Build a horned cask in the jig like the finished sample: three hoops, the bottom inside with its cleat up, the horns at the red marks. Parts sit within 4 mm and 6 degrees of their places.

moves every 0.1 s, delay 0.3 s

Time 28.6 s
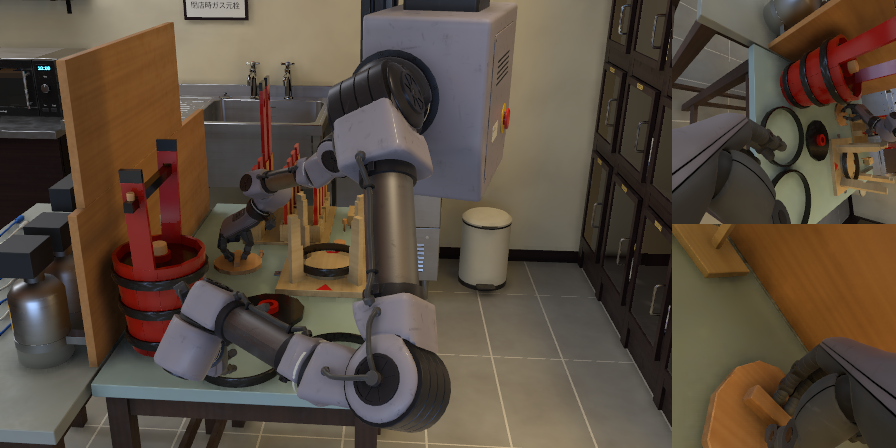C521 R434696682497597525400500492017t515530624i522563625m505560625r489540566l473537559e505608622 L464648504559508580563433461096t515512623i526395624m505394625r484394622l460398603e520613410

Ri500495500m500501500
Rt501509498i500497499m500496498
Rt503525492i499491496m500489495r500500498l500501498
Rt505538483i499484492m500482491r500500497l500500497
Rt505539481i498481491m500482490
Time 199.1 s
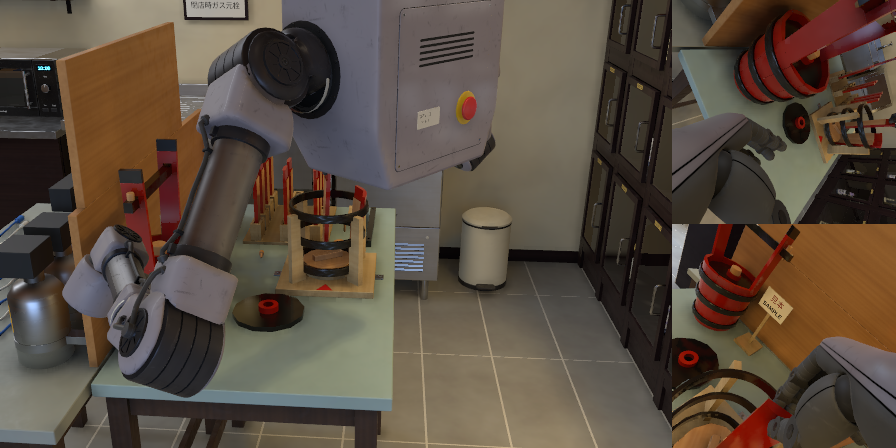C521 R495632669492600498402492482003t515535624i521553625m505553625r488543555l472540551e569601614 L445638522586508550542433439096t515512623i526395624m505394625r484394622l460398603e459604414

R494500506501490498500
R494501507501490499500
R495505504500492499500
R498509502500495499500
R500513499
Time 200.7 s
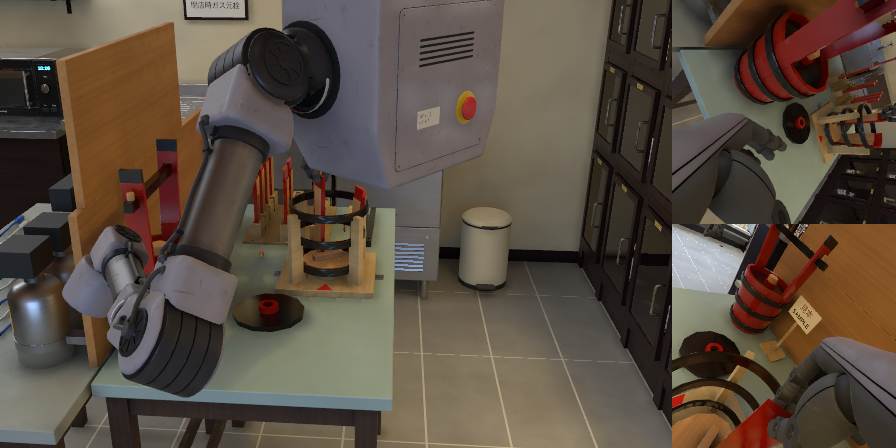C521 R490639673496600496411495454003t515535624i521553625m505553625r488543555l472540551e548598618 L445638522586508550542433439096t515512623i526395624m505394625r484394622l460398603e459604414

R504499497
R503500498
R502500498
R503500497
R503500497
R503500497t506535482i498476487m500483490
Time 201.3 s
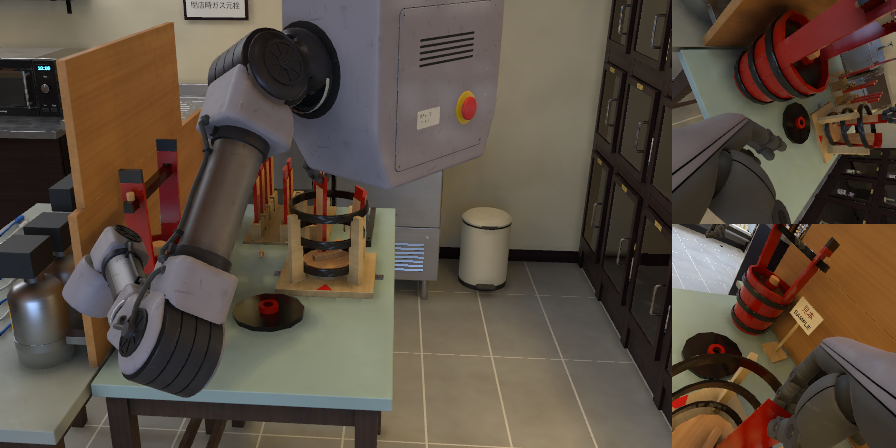C521 R491639672496600496411495454003t515535624i521553625m505553625r488543555l472540551e551599617 L445638522586508550542433439096t515512623i526395624m505394625r484394622l460398603e459604414

hold
hold
hold
R498498504
R497495507
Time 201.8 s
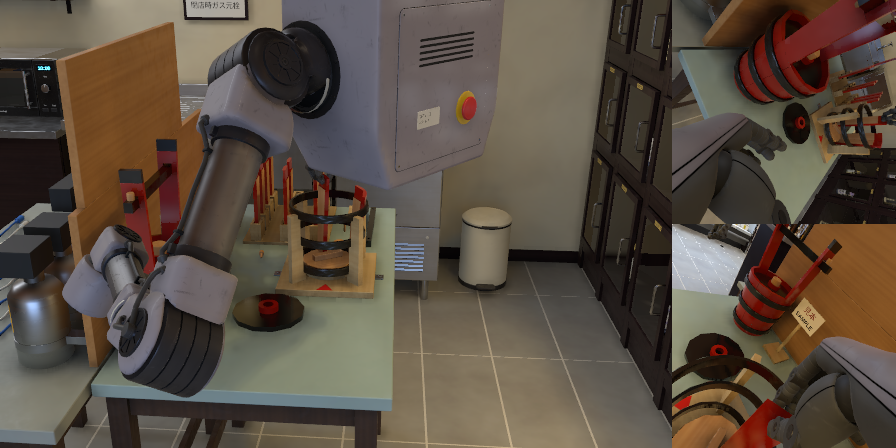C521 R493639671496600497411495454003t515535624i521553625m505553625r488543555l472540551e553600617 L445638522586508550542433439096t515512623i526395624m505394625r484394622l460398603e459604414

R497488505
R500483501500501500500
R502486498499504500500
R504493496499507500500
R505498495500509501500
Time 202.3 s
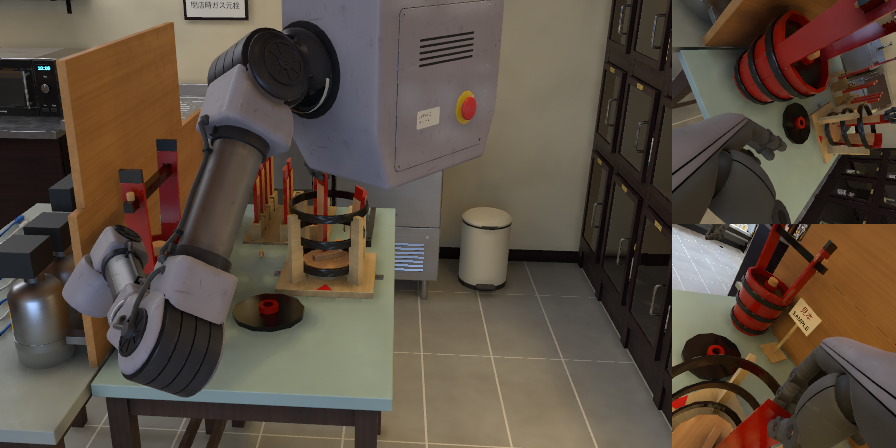C521 R492636673496600496411495454003t515535624i521553625m505553625r488543555l472540551e551598618 L445638522586508550542433439096t515512623i526395624m505394625r484394622l460398603e459604414

R505500494500510501500
R506500494499510501500
R505499494499510501500
R505499495500509501500
R505499495500509501500
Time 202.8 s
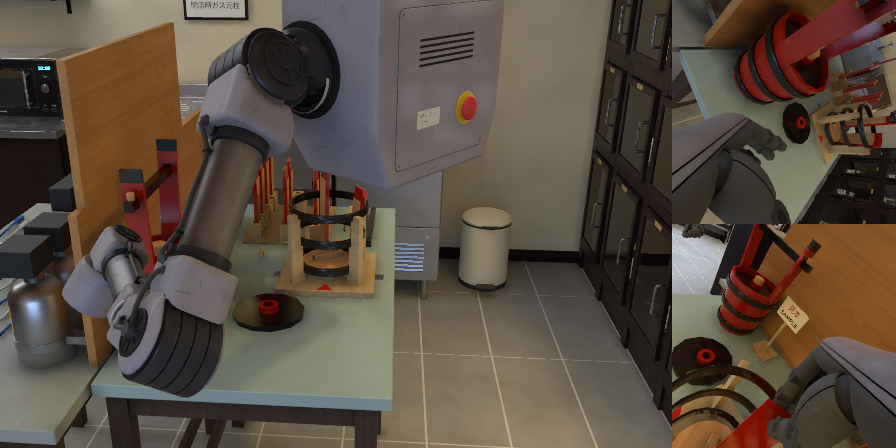C521 R494632671495600497406494467003t515535624i521553625m505553625r488543555l472540551e560600616 L445638522586508550542433439096t515512623i526395624m505394625r484394622l460398603e459604414

R506500495499509501500
R506500495499510501500
R505499495500510501500
R505499494500509501500
R505499494500509501500
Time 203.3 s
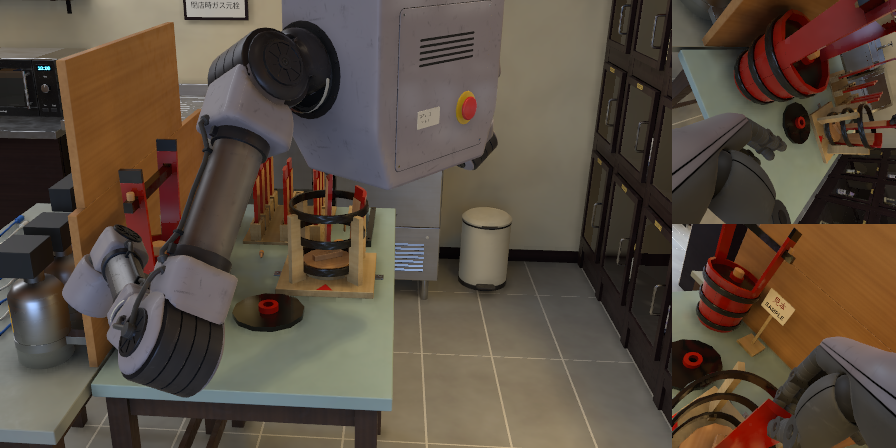C521 R497632668493600496402492484003t515535624i521553625m505553625r488543555l472540551e572601613 L445638522586509550542433439096t515512623i526395624m505394625r484394622l460398603e459604414

R506500495500510501500
R505500495499509501500
R505499494499509501500
R505499495500510501500
R505500495500509501500
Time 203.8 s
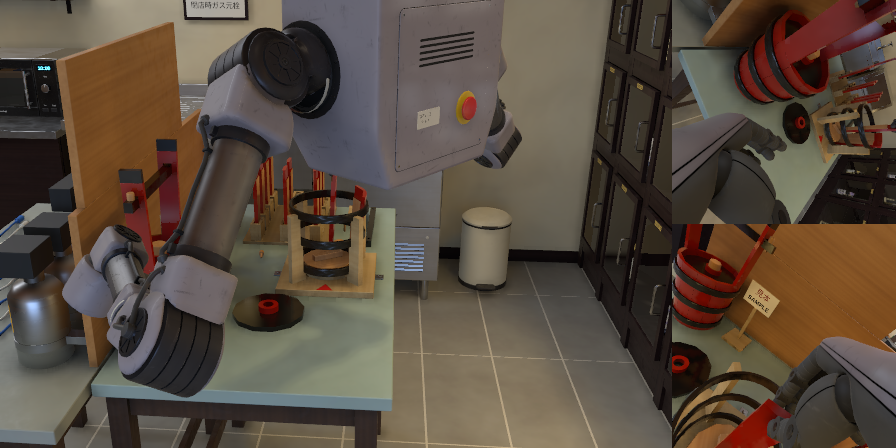C521 R500631665491600498400491503003t515535624i521553625m505553625r488543555l472540551e584599610 L445638522586508550542433439096t515512623i526395624m505394625r484394622l460398603e459604414

R505500495500509501500
R505499494499510501500
R506499494499510500500
R505499495500509500500
R505499495500509501500
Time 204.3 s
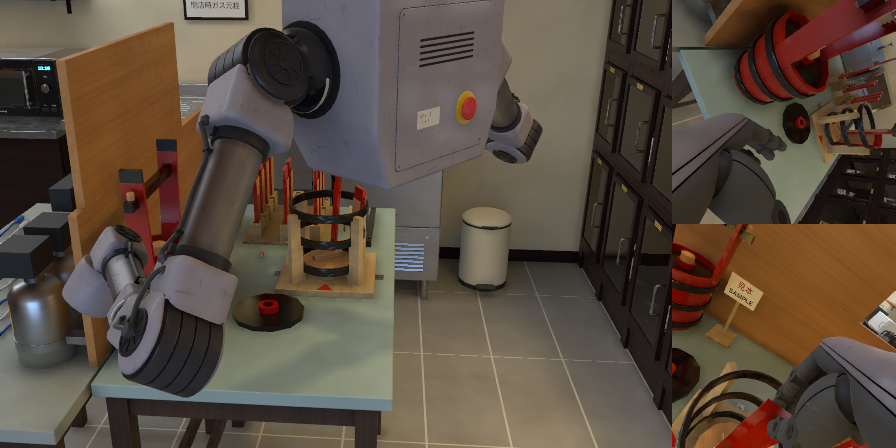C521 R502631662489599499403489521003t515535624i521553625m505553625r488543555l472540551e594596607 L445638522586508550542433439096t515512623i526395624m505394625r484394622l460398603e459604414

R505500494500509501500
R506500494500509501500
R506500494500509501500
R509502493500509501500
R512504490501508502500
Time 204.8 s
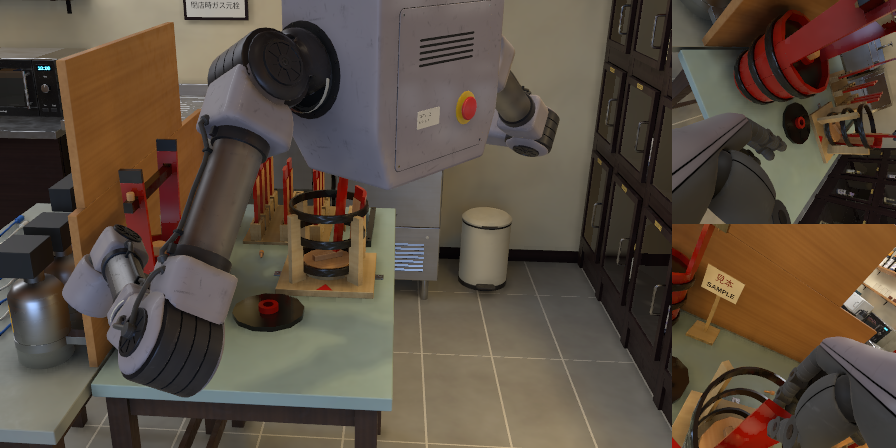C521 R505631659488599500408489539003t515535624i521553625m505553625r488543555l472540551e602591605 L445638522586508550542433439096t515512623i526395624m505394625r484394622l460398603e459604414

R514505489501506502500
R512505490501504502500
R507503494501502502500
R503502497500501501500
R501501499
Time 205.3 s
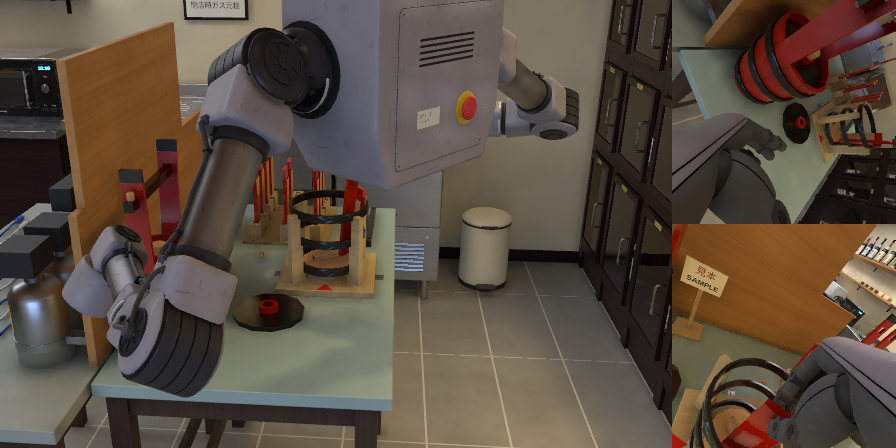C521 R511632654485599503416486552003t515535624i521553625m505553625r488543555l472540551e612580604 L445638522586508550542433439096t515512623i526395624m505394625r484394622l460398603e459604414

R501500499
hold
hold
hold
R501500500501500500500
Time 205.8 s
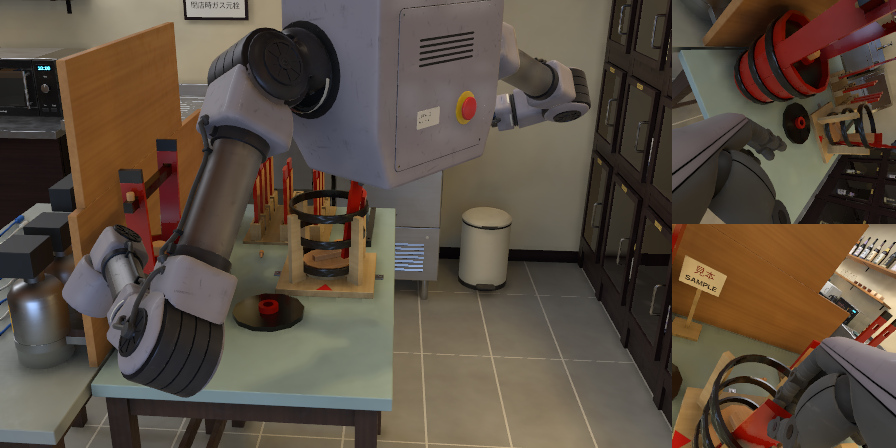C521 R513633652484599504417484554003t515535624i521553625m505553625r488543555l472540551e615573605 L445638522586509550542433439096t515512623i526395624m505394625r484394622l460398603e459604414

R501500501502500499500
R501500501503500498500
R501501500
R502506501501501499500
R501511502
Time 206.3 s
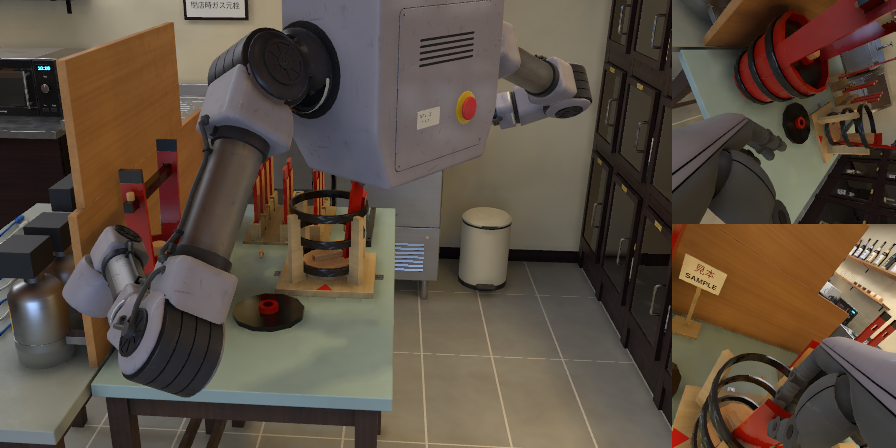C521 R514633653484599506417484554003t515535624i521553625m505553625r488543555l472540551e615573605 L445638522586508550542433439096t515512623i526395624m505394625r484394622l460398603e459604414

R498513500500500500500
R498512500
R499507500500500499500
R500503500499500498500
R500501501499500498500
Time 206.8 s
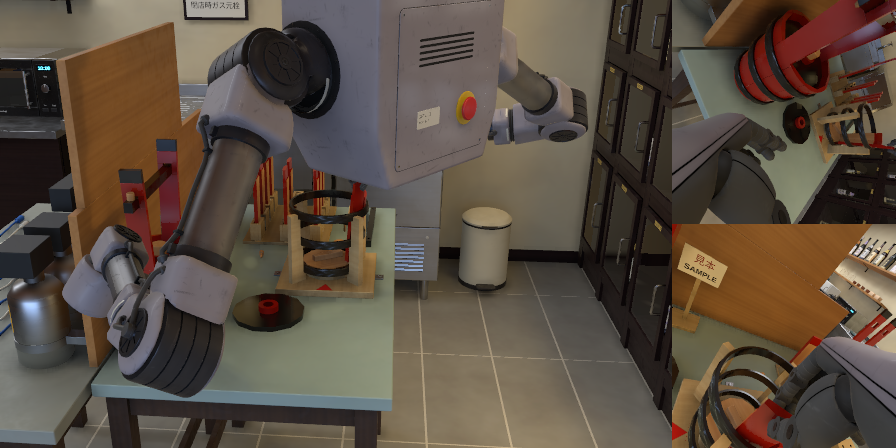C521 R514637653486599508417484554003t515535624i521553625m505553625r488543555l472540551e613584599 L445638522586509550542433439096t515512623i526395624m505394625r484394622l460398603e459604414

R500501501499500498500
R500504501
R500509501
R499513501500500501500
R499516501501500502500
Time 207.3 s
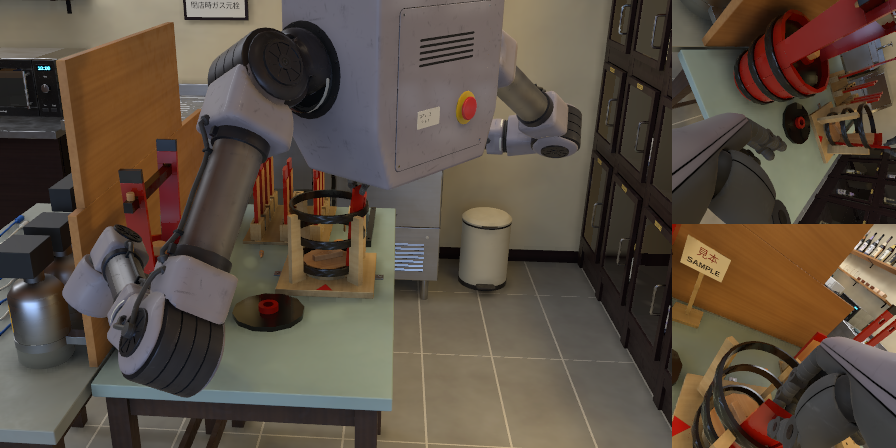C521 R514639653489599506417487554003t515535624i521553625m505553625r488543555l472540551e611590597 L445638522586508550542433439096t515512623i526395624m505394625r484394622l460398603e459604414

R500515501
R499512501501500501500
R499507501
Rt505535483
hold
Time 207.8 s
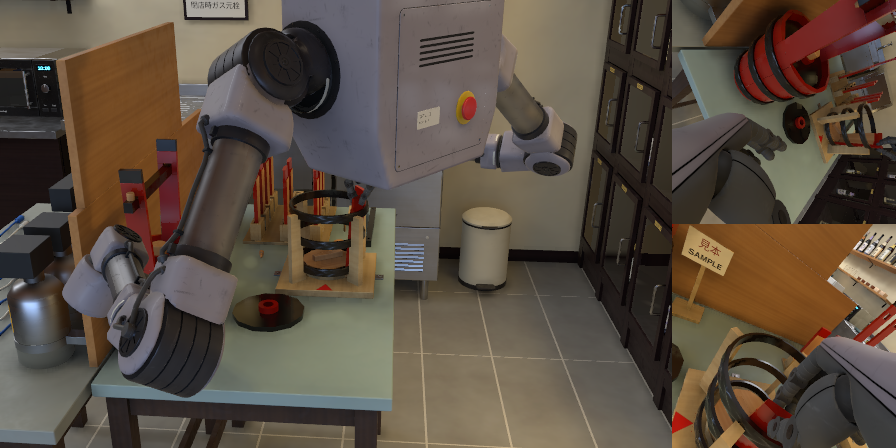C521 R513646654487599507417486554003t515535624i521553625m505553625r488543555l472540551e607598591 L445638522586508550542433439096t515512623i526395624m505394625r484394622l460398603e459604414

hold
R501501499t503527489i498481491m500487493
Rt501510497i499493497m500496498
R502501499t500499500i500501500m500501500
hold
R501500499i500501500m500501500
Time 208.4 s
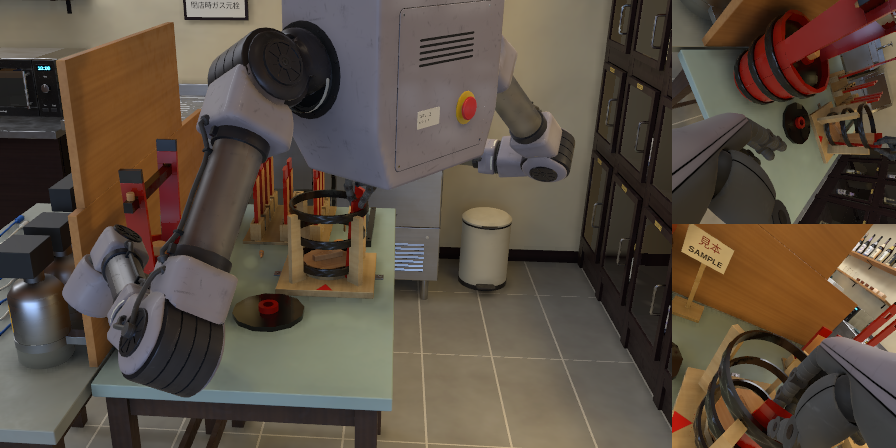C521 R513648654487599507417485554004t515535624i521553625m505553625r488543555l472540551e606600590 L445638522586508550542433439096t515512623i526395624m505394625r484394622l460398603e459604414

R501498499t500500499
R502488499t500498500i500503500m500503500
R501479499t500494500i501509500m500509500r500499503l500499502
R500476500499501499500t500491500i501513499m500512499r500499505l500498505
R497479502498503498500t500492500m500511500r500499506l501498506
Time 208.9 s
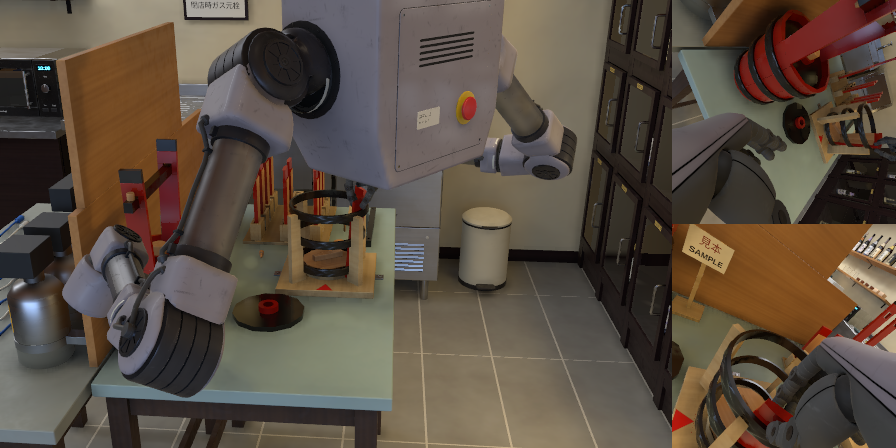C521 R514648654487599507417485554008t515532624i521556626m505556625r488543555l472540551e607599590 L445638522586508550542433439096t515512623i526395624m505394625r484394622l460398603e459604414

R491491508497506496500t500497500i501506500m500506500r500499506l500499505
R484504512494510494500r500499505l500499503
R475513515491514492500r500499504l500500502
R470517518488517490500
R468519519486518489500l500500501
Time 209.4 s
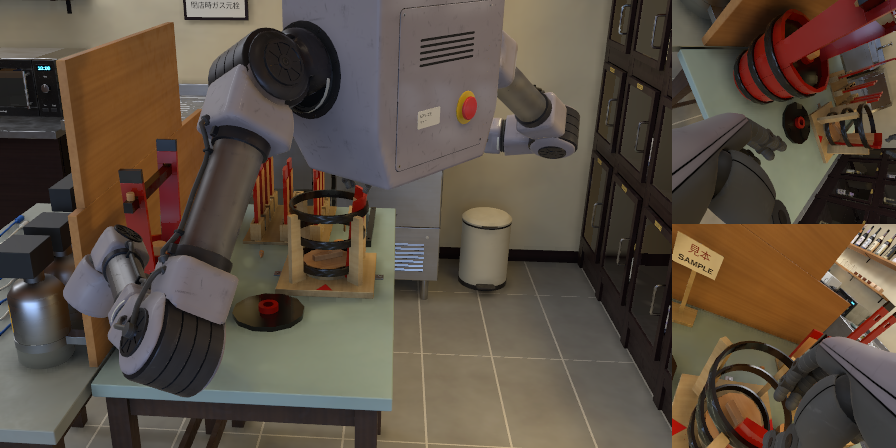C521 R513638655490599505420489558030t514523624i522568625m505568625r488541562l473538557e608594596 L445638522586508550542433439096t515512623i526395624m505394625r484394622l460398603e459604414

R468522520485519489500
R472521516487516491500
R481517511491512494500
R490511506495507496500
hold
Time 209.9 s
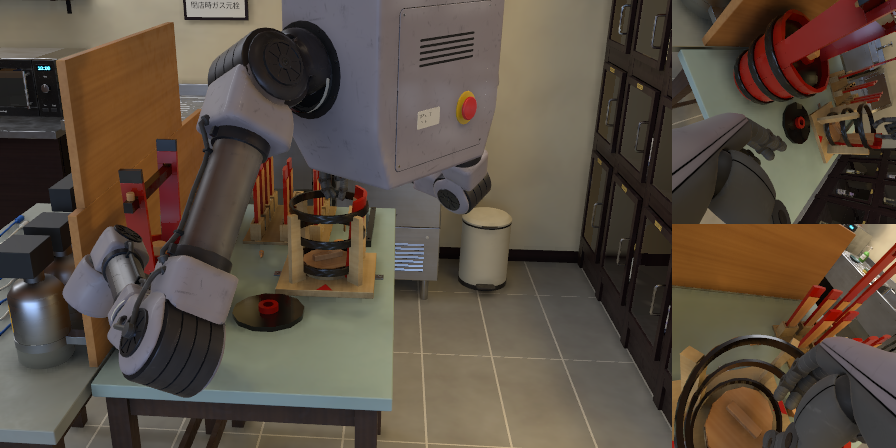C521 R498647664506598482442518580030t515524624i522569625m505569625r489540566l473538559e561618593 L445638522586508550542433439096t515512623i526395624m505394625r484394622l460398603e459604414

hold
hold
R500513500500501500500
R501526500500502500500
R502533500500502500500
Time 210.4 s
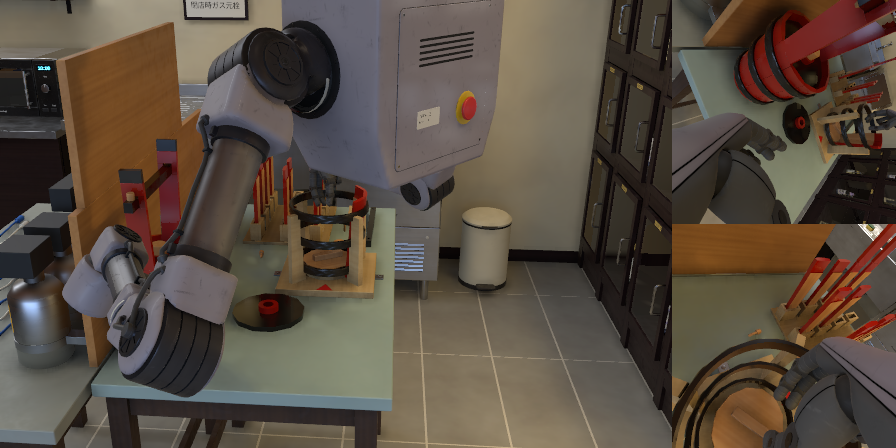C521 R493652666509596473453528584030t515524624i522569625m505569625r489540566l473538559e547617595 L445638522586508550542433439096t515512623i526395624m505394625r484394622l460398603e459604414

R502534500500502500500
R502534500500502500500
R502534500500502500500
R502530500500502500500
R501524500
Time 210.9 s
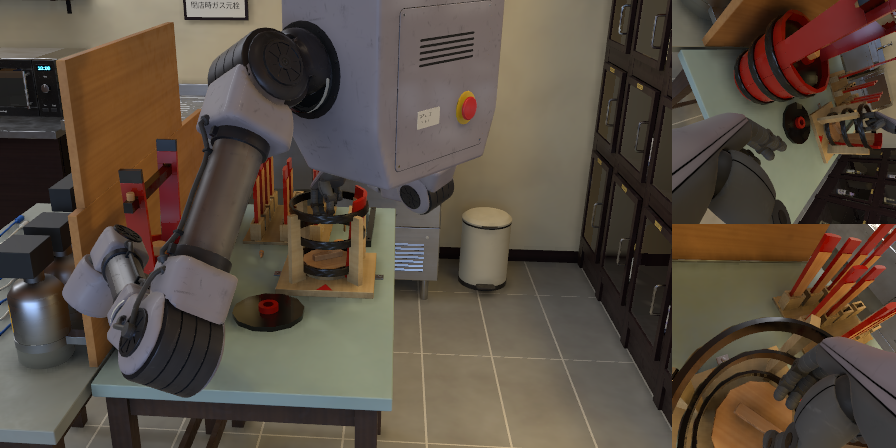C521 R494665667508596472455529585030t515524624i522569625m505569625r489540566l473538559e546618593 L445638522586508550542433439096t515512623i526395624m505394625r484394622l460398603e459604414

R500518500501501500500
R500516500
R500514500
R500513500
R501507499
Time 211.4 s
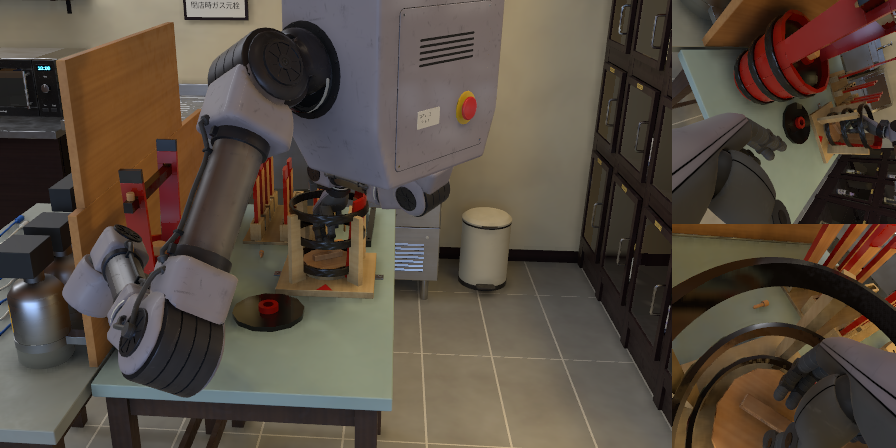C521 R494680667508595471458529586030t515524624i522569625m505569625r489540566l473538559e544619591 L445638522586508550542433439096t515512623i526395624m505394625r484394622l460398603e459604414

R502502498
R502500497
R502500497
R501500497
R502500497
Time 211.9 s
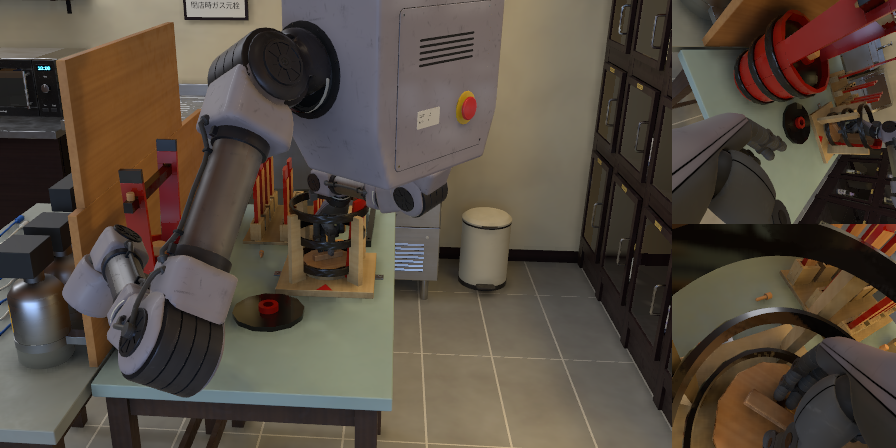C521 R495685666508596472458529586030t515524624i522569625m505569625r489540566l473538559e543619591 L445638522586508550542433439096t515512623i526395624m505394625r484394622l460398603e459604414

hold
hold
hold
R499492501t500499500i500501500m500501500
R499483502
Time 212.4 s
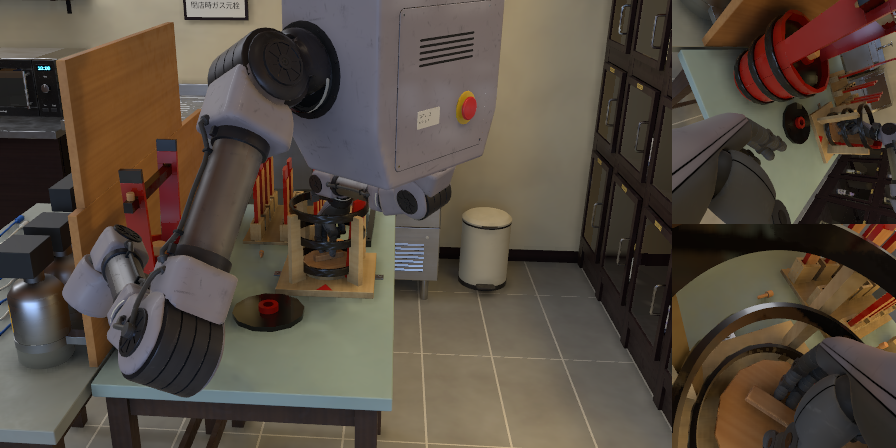C521 R496685665508596472458529586030t515524624i522569625m505569625r489540566l473538559e545620589 L445638522586508550542433439096t515512623i526395624m505394625r484394622l460398603e459604414

R499474503
R500467501
R500458500
R500452500
R500448501
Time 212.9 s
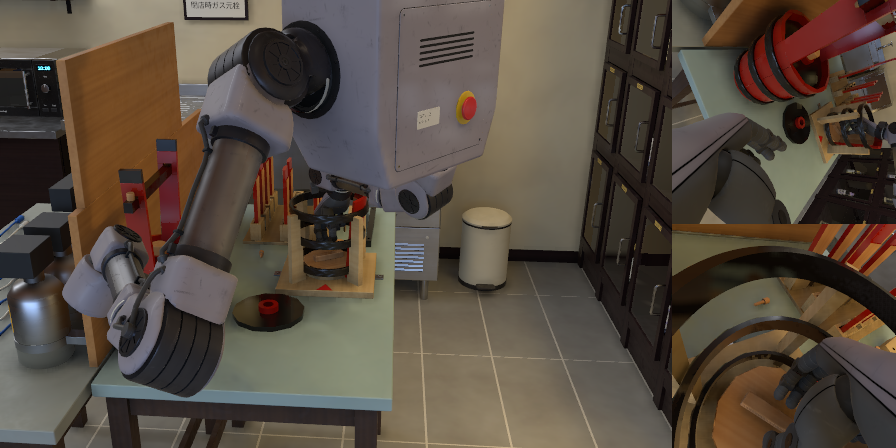C521 R495678665508596472458529586031t515523624i523570625m505570625r489540566l473538559e546620590 L445638522586508550542433439096t515512623i526395624m505394625r484394622l460398603e459604414

R501447501499501500500
R505448501501504499500
R512451502504507497500
R526465504505509497500
R540479506506511496500
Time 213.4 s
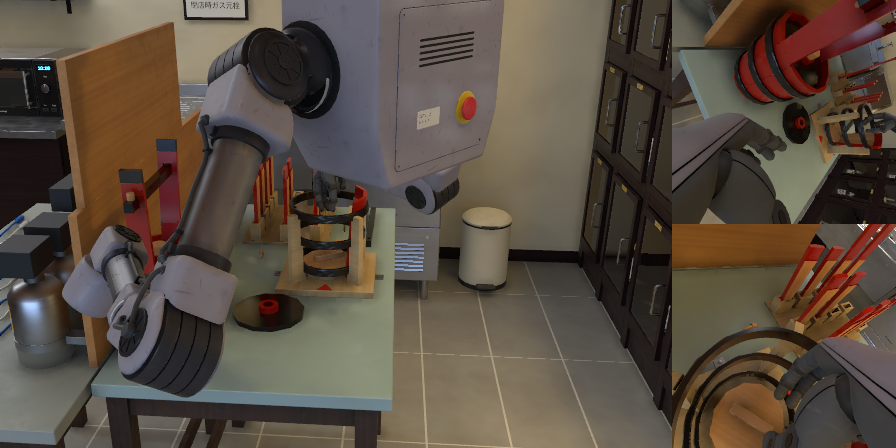C521 R495652665507596472459528587032t515523624i523570625m505570625r489540566l473538559e550618594 L445638522586508550542433439096t515512623i526395624m505394625r484394622l460398603e459604414

R549493508506511495500
R550504508506511496500
R550511508506511496500
R549515508506511495500
R547518508505511495500
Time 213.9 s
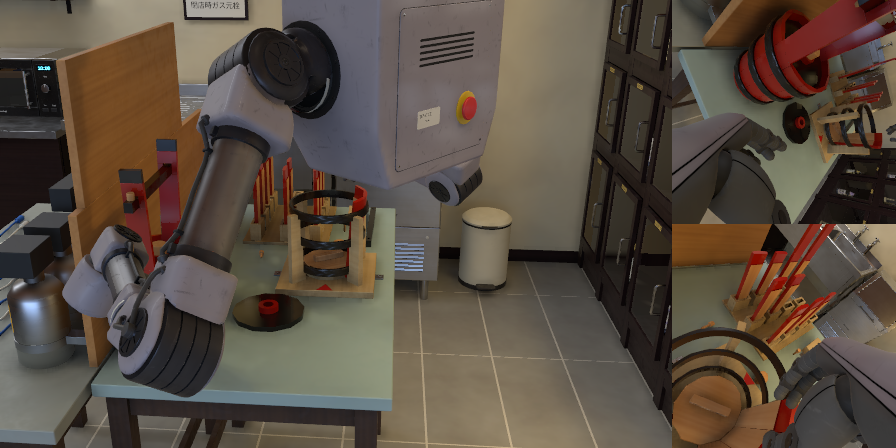C521 R512636669509598481476521595032t515523624i523570625m505570625r489540566l473538559e564615598 L445638522586508550542433439096t515512623i526395624m505394625r484394622l460398603e459604414

R548520508505511494500
R547522507506511494500
R544524507506511494500
R545526507505511494500
R542526507505510494500
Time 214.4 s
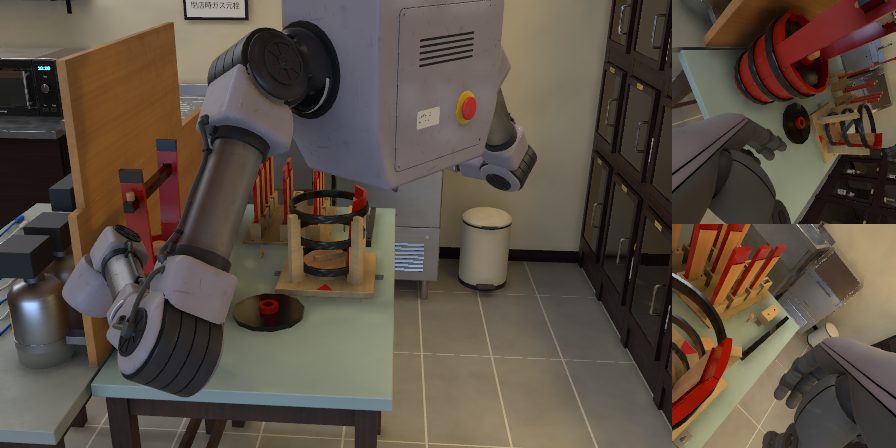C521 R539645674515598489499511599032t515523624i523570625m505570625r489540566l473538559e591606597 L445638522586509550542433439096t515512623i526395624m505394625r484394622l460398603e459604414

R534524506504509495500
R523520503503507496500
R512512502
R504504500
R500500500
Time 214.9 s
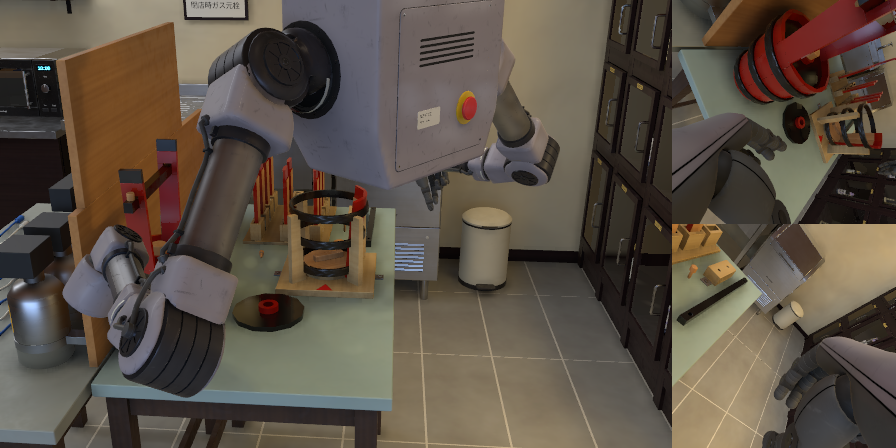C521 R562658678524597494518501598032t515523624i523570625m505570625r489540566l473538559e599604593 L445638522586508550542433439096t515512623i526395624m505394625r484394622l460398603e459604414

hold
hold
R500500500
R500498500 L500498500
R500493500e499494500 L500493500e500493500
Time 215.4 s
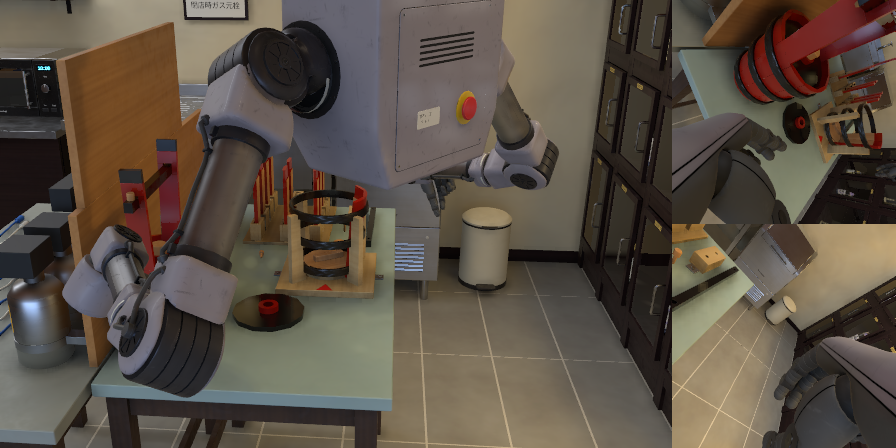C521 R565661679525597495522499598032t515523624i523570625m505570625r489540566l473538559e598605592 L445638522586508550542433439096t515512623i526395624m505394625r484394622l460398603e459604414

R500486500e499486500 L500486500e501486501
R500479500e500480500 L500480500e500480500
R500474500e502477502 L500474500e496475497
R500475500e502477502 L500475500e496476497
R500479500e500480501 L500479500e499479499
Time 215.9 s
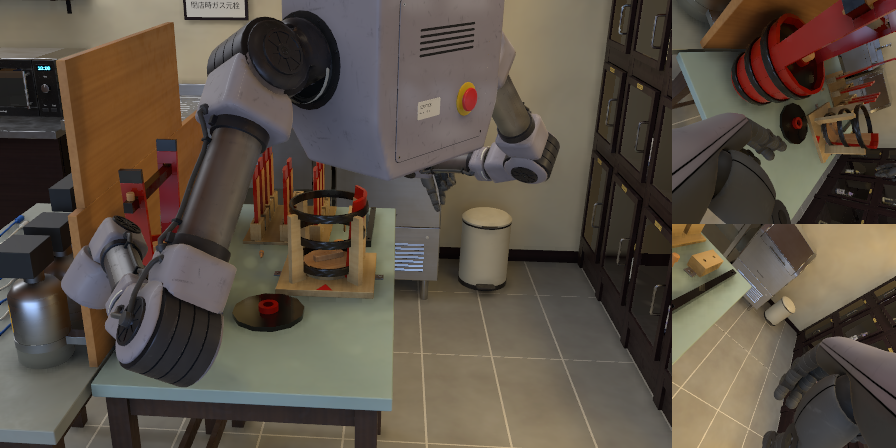C521 R565656679525597495522499598032t515523624i523570625m505570625r489540566l473538559e598601592 L445633522586508550542433439096t515512623i526395624m505394625r484394622l460398603e459600413

R500480500e499480500 L500480500e500480500
R500479500e499480500 L500479500e500479500
R500479500e499480500 L500480500e500480500
R501480500e499481500 L500481500e500480500
R500481500e499481500 L500481500e500480500
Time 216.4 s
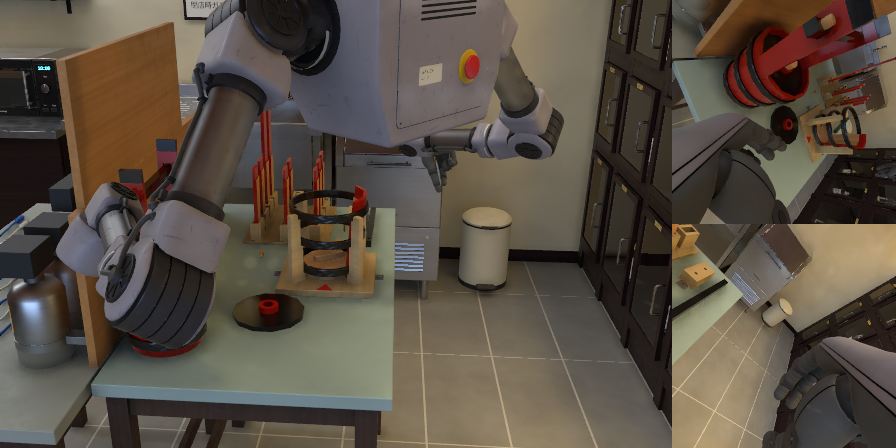C521 R565644679526597495522499598032t515523624i523570625m505570625r489540566l473538559e599589593 L445620522586509550542433439096t515512623i526395624m505394625r484394622l460398603e457588413

R500484500e497483499 L500483500e503483502
R500490500e495488497 L500490500e506489504
hold
hold
hold
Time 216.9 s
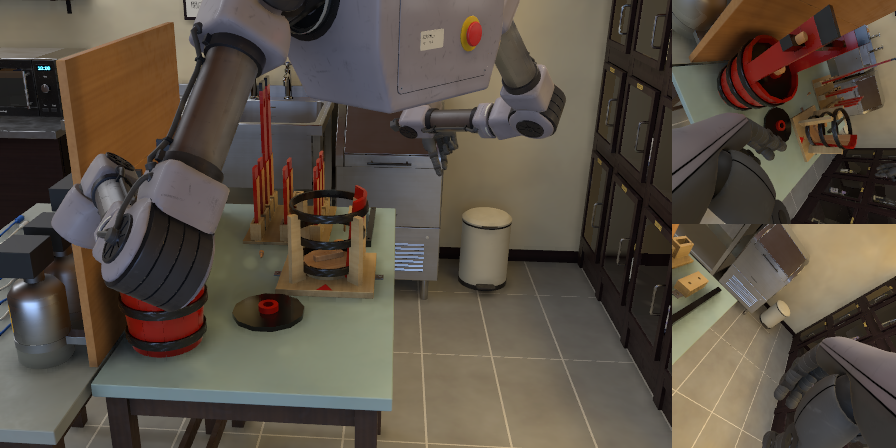C521 R565634679525597495522499598032t515523624i523570625m505570625r489540566l473538559e599578593 L445611522586509550542433439096t515512623i526395624m505394625r484394622l460398603e458577413

hold
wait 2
B498497503
B496493506
B494490510
B491487513
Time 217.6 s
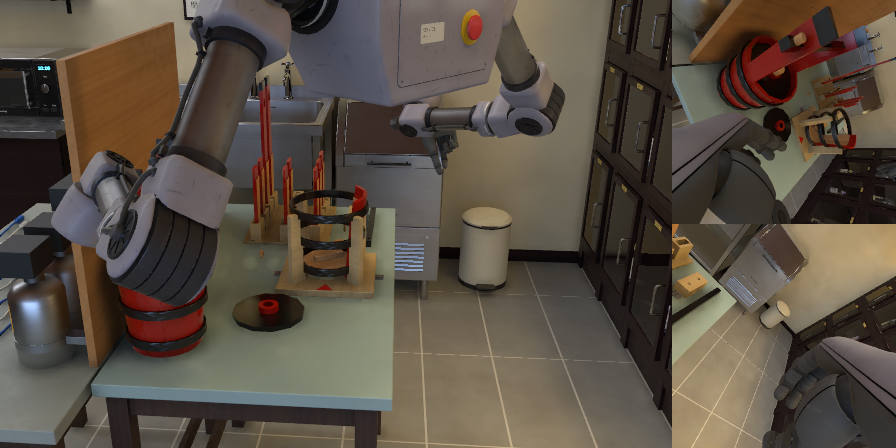C521 R565633679525597495522499598032t515523624i523570625m505570625r489540566l473538559e598577592 L445610522586508550542433439096t515512623i526395624m505394625r484394622l460398603e459576414

B489483516
B487479520
B486476523
B484473525
B481470529
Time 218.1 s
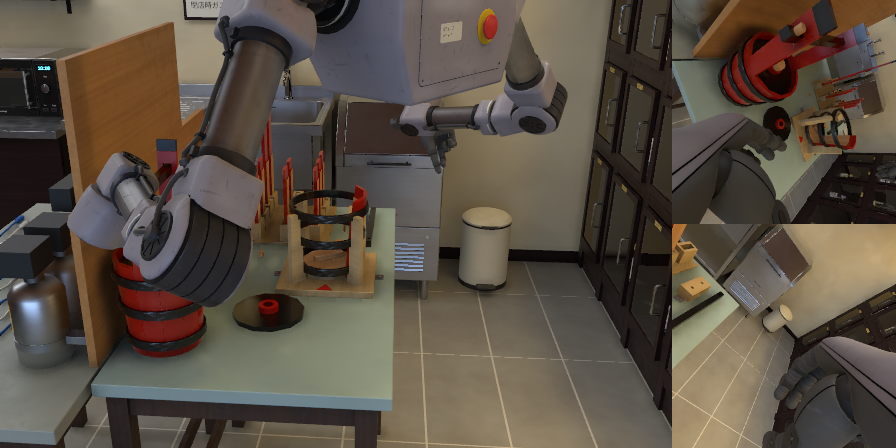C521 R565633682526597496518499598032t515523624i523570625m505570625r489540566l473538559e602577597 L451610521584509553545433441096t515512623i526395624m505394625r484394622l460398603e470576413

B480467531
B478464534
B476461538
B475458540
B474455542
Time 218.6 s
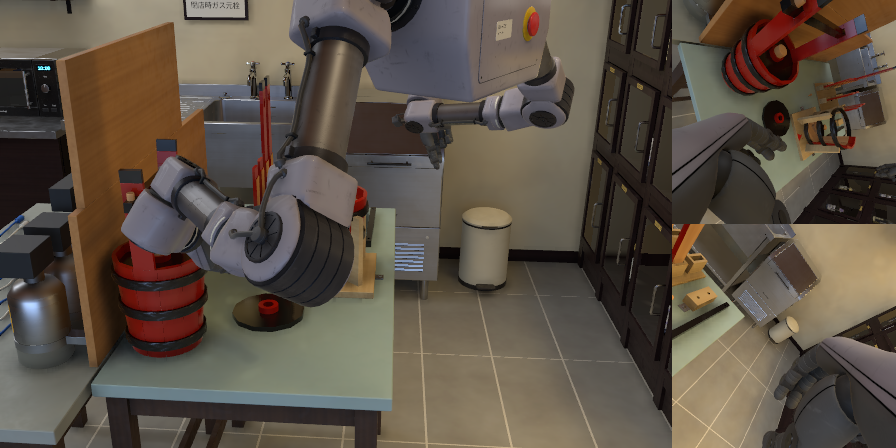C521 R564633691526597499507499600032t515523624i523570625m505570625r489540566l473538559e609577610 L467610518578509562550433446096t515512623i526395624m505394625r484394622l460398603e497576413

B472453544
B470450547
B469448549
B468445552
B468445552
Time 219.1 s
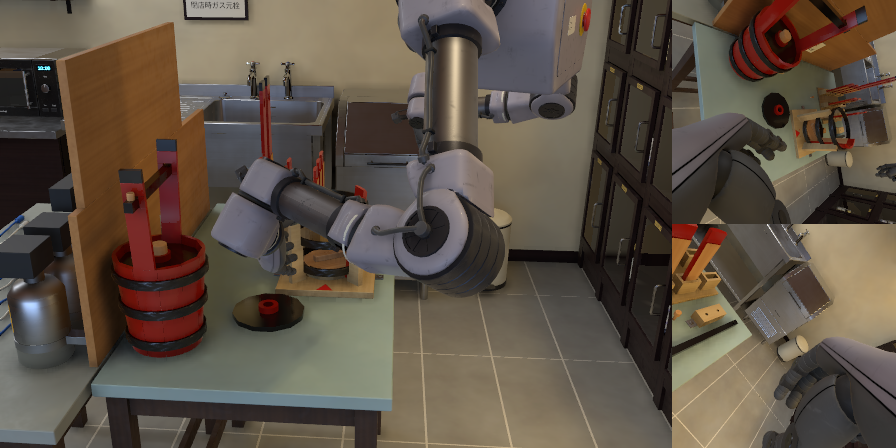C521 R560633704526597503492499600032t515523624i523570625m505570625r489540566l473538559e617577631 L492610519568509573558433454096t515512623i526395624m505394625r484394622l460398603e537576419

B467443554
B466441556
B465439557
B464437559
B464436560
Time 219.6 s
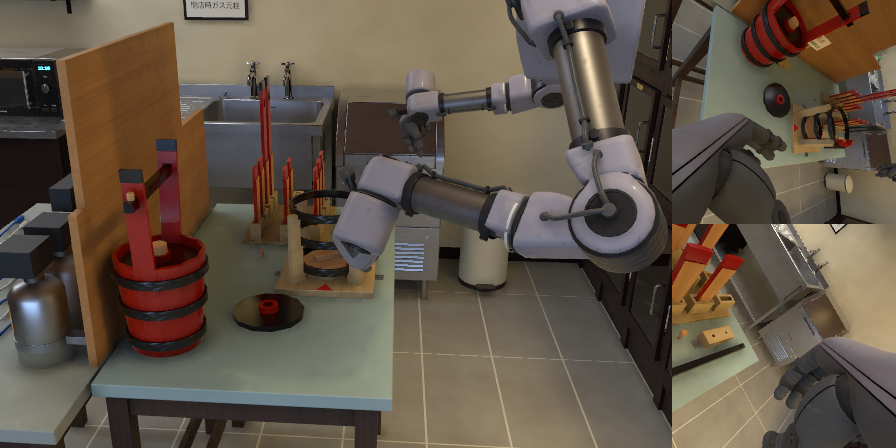C521 R553633719525596508472499596032t515523624i523570625m505570625r489540566l473538559e624577659 L522610524552509585566433467096t515512623i526395624m505394625r484394622l460398603e587576436

B463435561
B464437559
B463435561
B462435561
B463435561
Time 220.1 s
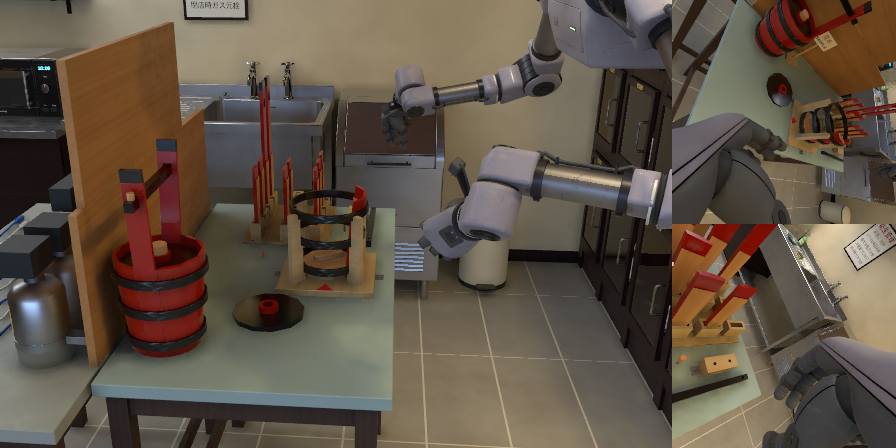C521 R542633735523596514452499587032t515523624i523570625m505570625r489540566l473538559e624577691 L555610538531509595572433482096t515512623i526395624m505394625r484394622l460398603e638576466

B463435561
B463435561
B463436560
B464438558
B465440556
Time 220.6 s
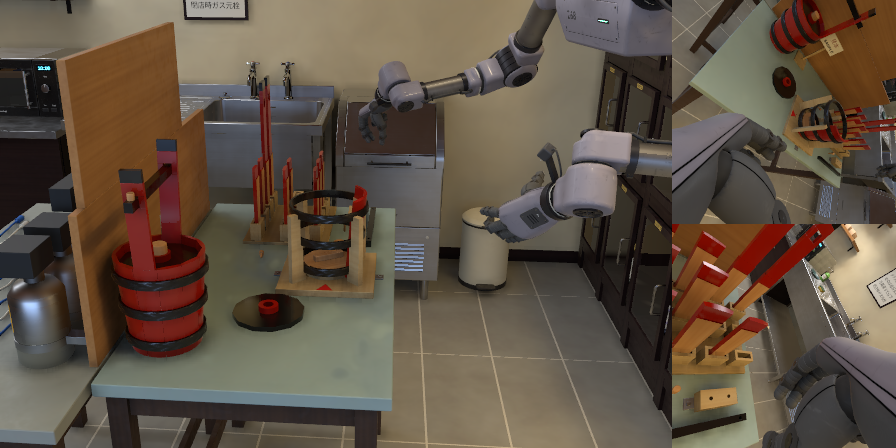C521 R526633747519596518432499574032t515523624i523570625m505570625r489540566l473538559e616577724 L585610559508509599574433500096t515512623i526395624m505394625r484394622l460398603e682576508

B466440556
B467442555
B467443554
B467444553
B469447550
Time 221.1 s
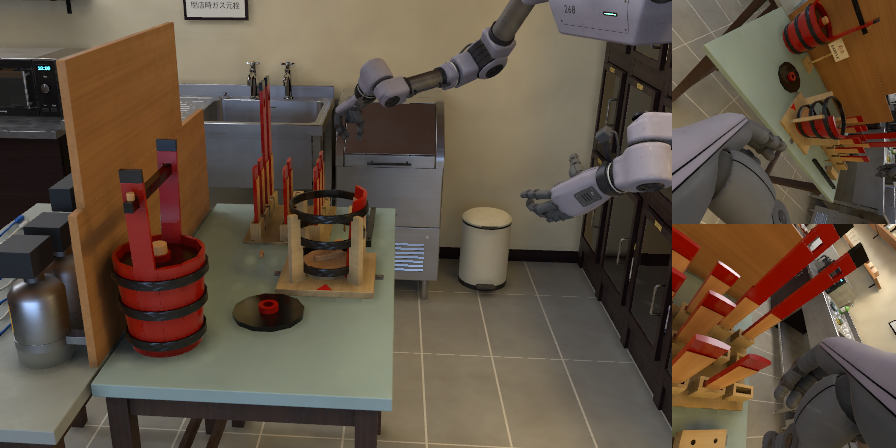C521 R509633756514596522418499557032t515523624i523570625m505570625r489540566l473538559e602577754 L609610585486509599572433516096t515512623i526395624m505394625r484394622l460398603e714576558

B470449548
B471452545
B472453544
B474456542
B476459540
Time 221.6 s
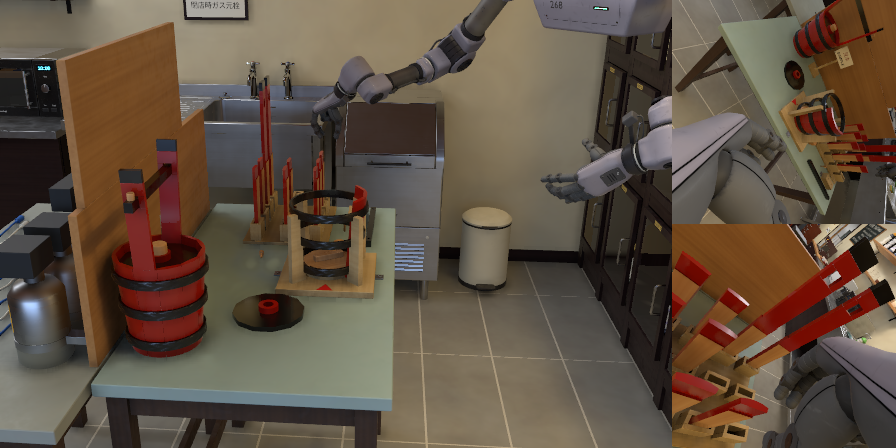C521 R492633760510596525408499539032t515523624i523570625m505570625r489540566l473538559e584577776 L624610613467509594568433530096t515512623i526395624m505394625r484394622l460398603e733576606

B477462536
B479465533
B481468530
B483472527
B484474525
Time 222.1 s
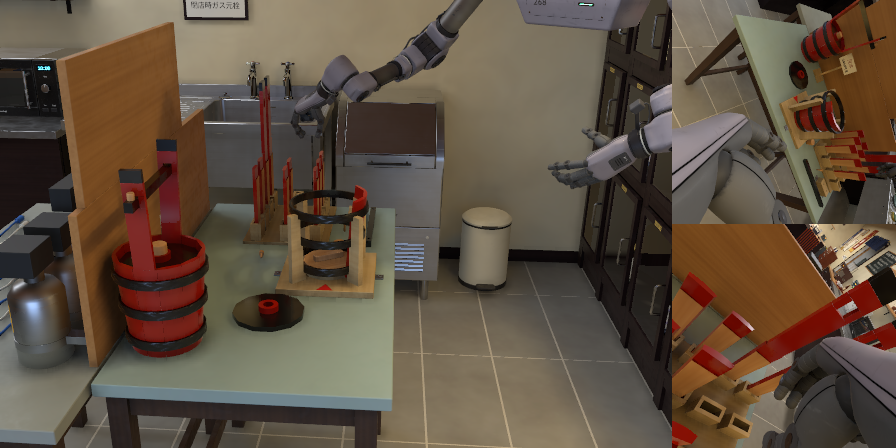C521 R479633761506597526403499524032t515523624i523570625m505570625r489540566l473538559e566577791 L632610636452509588562433540096t515512623i526395624m505394625r484394622l460398603e741576647

B486478522
B488481518
B490484515
B492488512
B494491509
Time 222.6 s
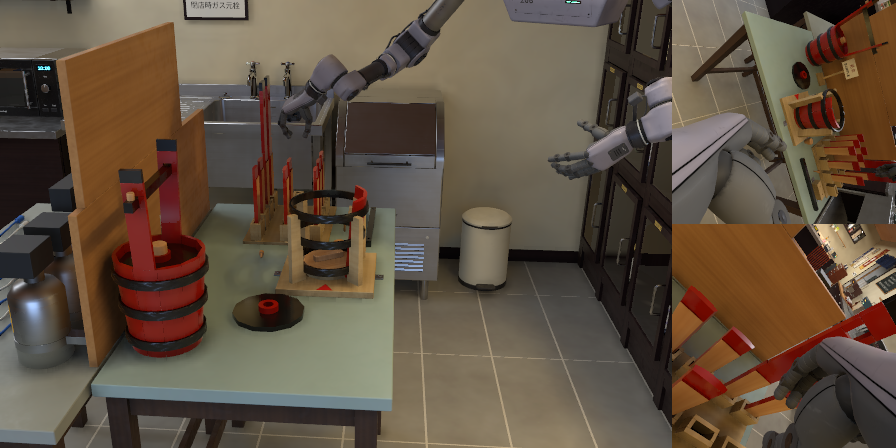C521 R470633760503597526401499514032t515523624i523570625m505570625r489540566l473538559e554577800 L635610652444508582558433546096t515512623i526395624m505394625r484394622l460398603e742576674

B496495505
hold
hold
hold
hold
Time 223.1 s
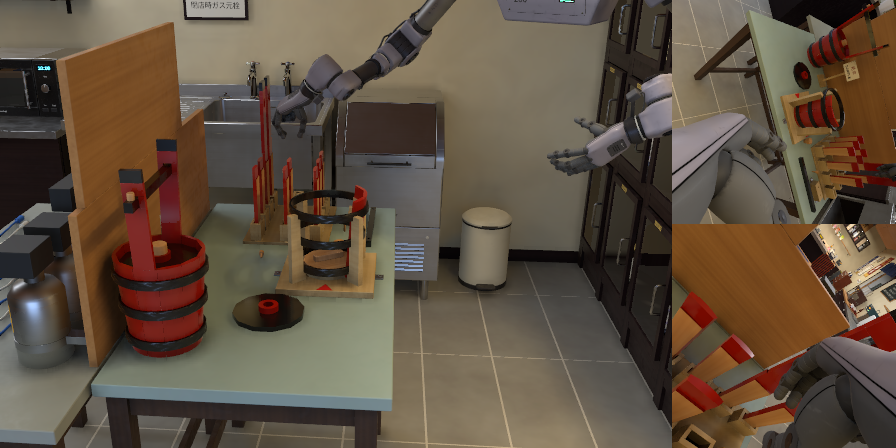C521 R467633760502597526401499510032t515523624i523570625m505570625r489540566l473538559e549577803 L636610659440508580556433549096t515512623i526395624m505394625r484394622l460398603e742576685

R494500486
R488500472
R481504462500499500500
R474511461
R466515469500498500500
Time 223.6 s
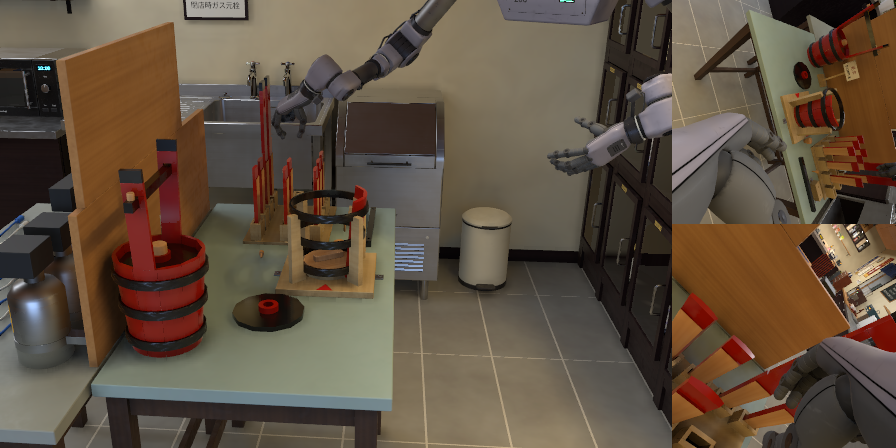C521 R466633758502597526401499510032t515523624i523570625m505570625r489540566l473538559e549579800 L636610659441508580556433549096t515512623i526395624m505394625r484394622l460398603e742576685

R462515483
R467511503
R477507515500499501500
R488503514
hold
